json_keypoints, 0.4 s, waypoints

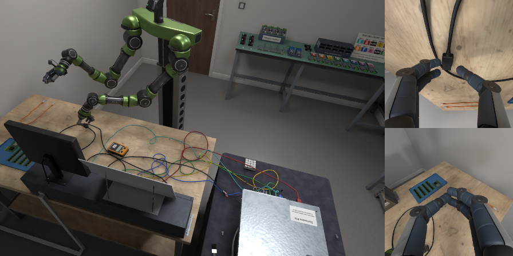R 689 -408 1205, 83 -26 -50, -30 -95 0, 0, tips 0 -4 144, 12 5 146, -12 4 146. L 631 -199 913, 2 -31 -95, 100 6 0, 29, tips 0 23 144, 12 -23 146, -12 -23 146. Base. Camera 1164 1064 2107, -60 -38 -70, -60 80 8
{"right": {"points": [590.4, -376.6, 1265.1, 692.4, -398.3, 1205.0, 686.4, -417.4, 1205.0], "thumb": [0.0, -4.2, 144.4], "index": [11.5, 5.3, 146.3], "middle": [-11.5, 3.9, 146.2]}, "left": {"points": [629.0, -162.0, 1027.0, 655.4, -197.6, 912.9, 606.4, -200.4, 912.9], "thumb": [0.0, 23.1, 144.3], "index": [11.5, -23.3, 145.8], "middle": [-11.5, -22.9, 145.9]}, "base": [0.0, 0.0, 0.000]}

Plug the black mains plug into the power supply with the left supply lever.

{"right": {"points": [590.3, -376.6, 1265.2, 692.3, -398.4, 1205.0, 686.4, -417.4, 1205.1], "thumb": [0.0, -2.6, 144.0], "index": [11.5, 4.9, 145.5], "middle": [-11.5, 2.1, 145.3]}, "left": {"points": [626.6, -163.7, 1013.2, 653.8, -199.4, 898.9, 602.1, -201.4, 899.0], "thumb": [0.0, 24.7, 145.7], "index": [11.5, -23.8, 146.9], "middle": [-11.5, -24.4, 146.9]}, "base": [0.1, 0.0, 0.000]}
